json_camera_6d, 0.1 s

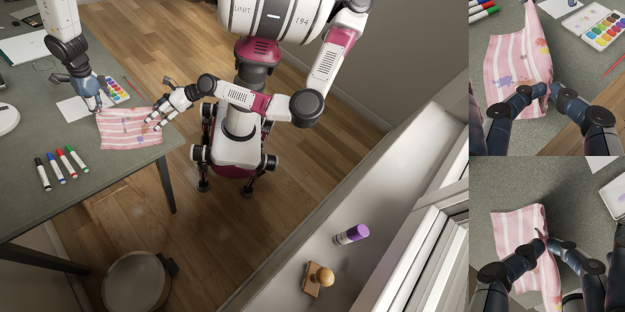R -480 -170 769, -15 55 82, -20 -83 52, 0, tips 0 -10 145, 23 84 143, 0 6 148, -23 77 145. L -291 -183 816, -90 23 37, 2 -83 56, 0, tips 0 10 146, 23 -89 140, 0 -6 147, -23 -88 141. Camera 718, 15 -55 -83
{"right": {"position": [-0.480, -0.170, 0.769], "rotation": [-0.969, 0.082, -0.235, -0.197, -0.831, 0.521], "gripper": 0.000, "thumb": [0.000, -0.010, 0.145], "index": [0.023, 0.084, 0.143], "middle": [0.000, 0.006, 0.148], "ring": [-0.023, 0.077, 0.145]}, "left": {"position": [-0.291, -0.183, 0.816], "rotation": [-0.430, -0.513, -0.743, 0.019, -0.828, 0.561], "gripper": 0.000, "thumb": [0.000, 0.010, 0.146], "index": [0.023, -0.089, 0.140], "middle": [0.000, -0.006, 0.147], "ring": [-0.023, -0.088, 0.141]}}

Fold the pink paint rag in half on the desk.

{"right": {"position": [-0.486, -0.174, 0.791], "rotation": [-0.969, 0.084, -0.233, -0.196, -0.833, 0.517], "gripper": 0.000, "thumb": [0.000, 0.014, 0.132], "index": [0.023, 0.088, 0.140], "middle": [0.000, -0.031, 0.123], "ring": [-0.023, 0.077, 0.145]}, "left": {"position": [-0.296, -0.188, 0.838], "rotation": [-0.430, -0.509, -0.746, 0.017, -0.830, 0.557], "gripper": 0.000, "thumb": [0.000, -0.016, 0.132], "index": [0.023, -0.089, 0.140], "middle": [0.000, 0.029, 0.124], "ring": [-0.023, -0.089, 0.140]}}
